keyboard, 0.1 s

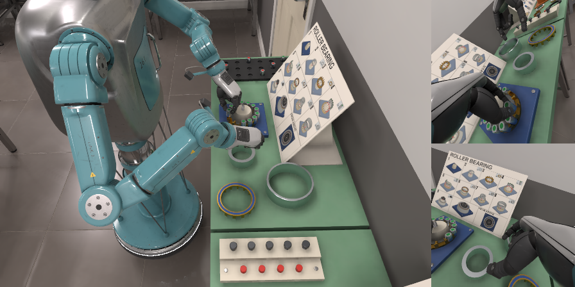R 59 662 584, 0 91 42, 100 0 1, 42, tips 15 7 124, 15 86 125, 7 44 74. L 21 713 794, 1 100 0, -82 0 57, 4, tips 17 -32 124, 18 -59 125, 6 -45 63. Base. Camera 1637, -3 75 67, 100 4 0

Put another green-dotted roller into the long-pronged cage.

R> x1 L> f4 w1 x4
